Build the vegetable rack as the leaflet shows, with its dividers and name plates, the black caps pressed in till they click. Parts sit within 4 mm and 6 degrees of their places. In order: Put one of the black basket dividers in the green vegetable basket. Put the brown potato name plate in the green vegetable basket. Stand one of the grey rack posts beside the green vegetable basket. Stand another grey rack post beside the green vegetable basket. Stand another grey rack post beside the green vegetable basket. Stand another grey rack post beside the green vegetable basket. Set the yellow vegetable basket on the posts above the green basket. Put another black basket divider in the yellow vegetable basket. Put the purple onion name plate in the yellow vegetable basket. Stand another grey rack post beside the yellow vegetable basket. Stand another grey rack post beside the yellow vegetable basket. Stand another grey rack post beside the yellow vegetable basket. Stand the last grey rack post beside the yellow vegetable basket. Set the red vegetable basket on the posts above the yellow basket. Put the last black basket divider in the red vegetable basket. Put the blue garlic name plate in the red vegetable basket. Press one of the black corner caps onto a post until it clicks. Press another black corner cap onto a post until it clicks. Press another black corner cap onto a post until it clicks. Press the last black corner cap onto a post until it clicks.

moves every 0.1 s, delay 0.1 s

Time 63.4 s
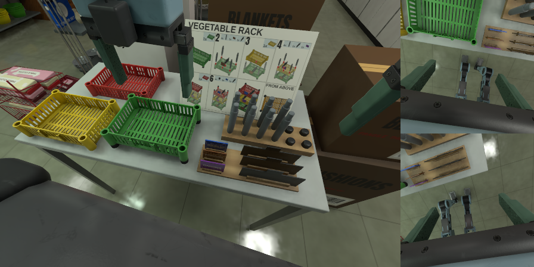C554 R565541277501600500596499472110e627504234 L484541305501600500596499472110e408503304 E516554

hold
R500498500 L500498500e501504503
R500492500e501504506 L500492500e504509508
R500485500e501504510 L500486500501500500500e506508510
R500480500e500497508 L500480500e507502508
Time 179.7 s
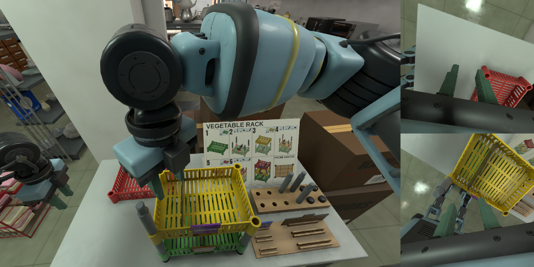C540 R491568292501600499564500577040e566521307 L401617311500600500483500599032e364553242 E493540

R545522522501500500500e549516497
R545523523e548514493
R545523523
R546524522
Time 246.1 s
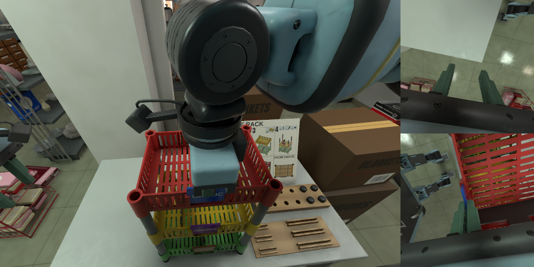C540 R506563285502600500491500600003e580511303 L407577294500600500509500400045e363527231 E493540

hold
hold
hold
R500500500500500500500
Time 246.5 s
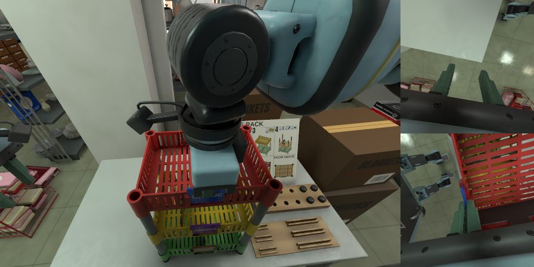C540 R506563285501600500491500600003e580512303 L407577294500600500509500400045e363527231 E493540

hold
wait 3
R500500500500500500540
R500500500500500500540
R500500500500500500535
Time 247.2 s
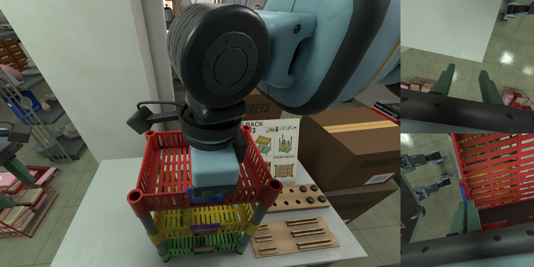C540 R506563285501600500491500600009e580512303 L407577294500600500509500400045e363527231 E493540

hold
hold
hold
R500496500
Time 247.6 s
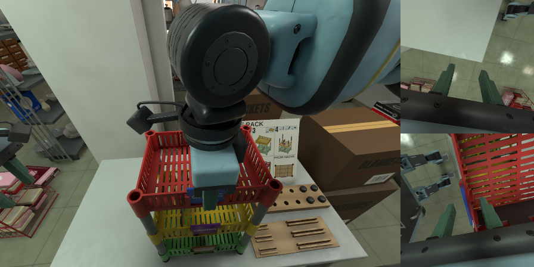C540 R506563285501600500491500600044e581512303 L407577294500600500509500400045e363527231 E493540

R500486500
R505478502500501500500
R514476507500503500500
R527481512500505500500
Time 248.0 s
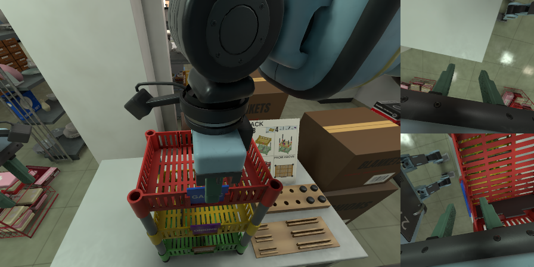C540 R508556286502600500492500600044e581509302 L407577294500600500509500400045e363527231 E493540

R539492518500507500500
R546501522500508500500e547511488
R548506524500509500500e547515486
R548509523500509499500e546517484
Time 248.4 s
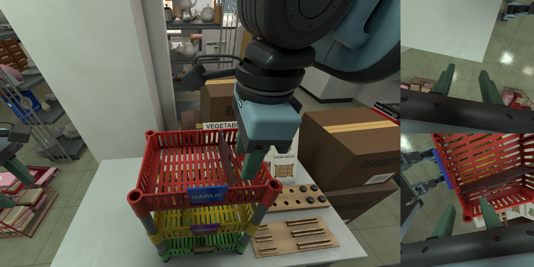C540 R527554296501600500505500600044e602513296 L407577294500600500509500400045e362527231 E493540

R547513522500508499500e542518483
R545518522500508500500
R543525521500508500500
R539530519500507500500
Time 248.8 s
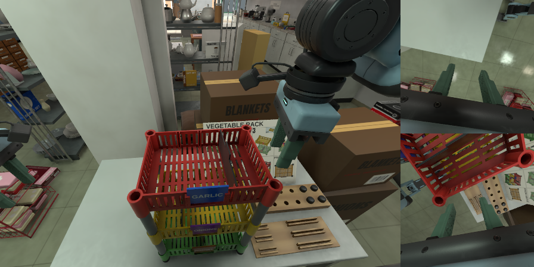C540 R544560304501600500515500599044e616520290 L407577294500600500509500400045e363527231 E493540

R536534518500507499500
R535536518501507499500
R535537517501507500500
R535537517500507500500e521518479
